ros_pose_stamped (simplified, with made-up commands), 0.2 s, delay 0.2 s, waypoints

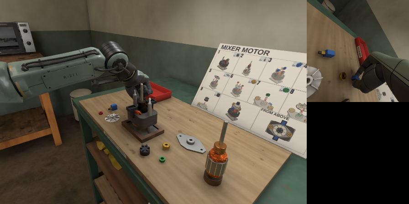R 673 247 41, 36 -9 -93, 38 92 6, 2, tips 19 42 148, 21 71 150, 9 54 76, -13 51 67. Camera 524 -346 350, 27 86 -43, 96 -29 2
pose: {position: {x: 0.6732, y: 0.2471, z: 0.0410}, orientation: {x: 0.197, y: 0.962, z: -0.009, w: 0.190}}
gripper: {position: 0.0016}
thumb: {thumb_x: 0.0189, thumb_y: 0.0417, thumb_z: 0.1484}
index: {index_x: 0.0213, index_y: 0.0712, index_z: 0.1501}
middle: {middle_x: 0.0085, middle_y: 0.0536, middle_z: 0.0756}
ring: {ring_x: -0.0134, ring_y: 0.0512, ring_z: 0.0670}

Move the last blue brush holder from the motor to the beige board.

pose: {position: {x: 0.6733, y: 0.2470, z: 0.0405}, orientation: {x: 0.197, y: 0.962, z: -0.009, w: 0.190}}
gripper: {position: 0.0164}
thumb: {thumb_x: 0.0200, thumb_y: 0.0314, thumb_z: 0.1485}
index: {index_x: 0.0203, index_y: 0.0808, index_z: 0.1502}
middle: {middle_x: 0.0085, middle_y: 0.0531, middle_z: 0.0812}
ring: {ring_x: -0.0134, ring_y: 0.0492, ring_z: 0.0730}
